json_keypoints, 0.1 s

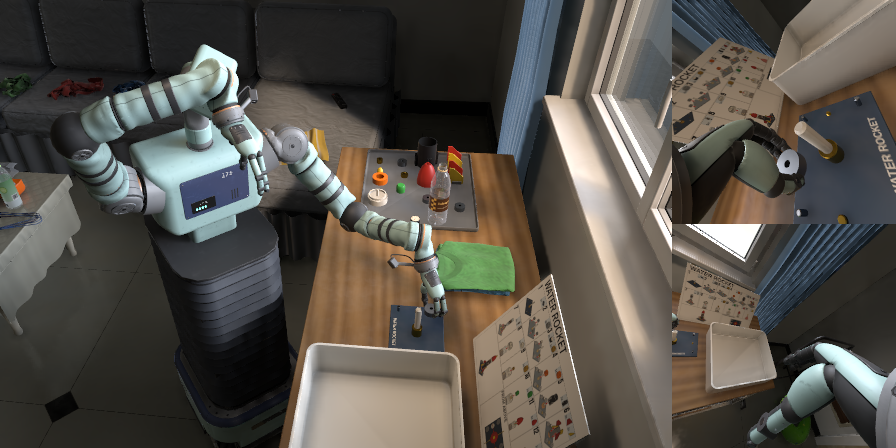R 405 -10 568, 0 0 -100, 100 0 0, 81, tips 13 -10 103, 18 89 104, 3 90 105. L 570 376 82, -1 0 -100, -100 4 1, 28, tips 13 -19 104, 18 -60 105, 4 -60 105. Base. Camera 1327 -385 1242, -66 41 -63, 54 84 -2
{"right": {"points": [405.0, -10.4, 687.7, 355.1, -10.2, 567.6, 455.7, -10.2, 567.9], "thumb": [12.6, -10.3, 103.3], "index": [17.8, 89.0, 104.3], "middle": [3.4, 89.6, 105.3]}, "left": {"points": [572.0, 375.6, 201.8, 546.4, 377.0, 82.1, 594.3, 375.3, 81.5], "thumb": [13.0, -19.3, 104.3], "index": [17.7, -59.8, 105.3], "middle": [3.6, -60.0, 104.9]}, "base": [0.0, 0.0, 0.000]}

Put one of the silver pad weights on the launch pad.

{"right": {"points": [404.8, -10.6, 687.6, 354.8, -10.3, 567.5, 455.4, -10.3, 567.8]}, "left": {"points": [621.4, 345.8, 195.6, 604.0, 348.5, 75.7, 636.8, 342.6, 75.5], "thumb": [14.0, -34.3, 100.4], "index": [17.0, -49.8, 103.1], "middle": [3.7, -54.9, 103.5]}}
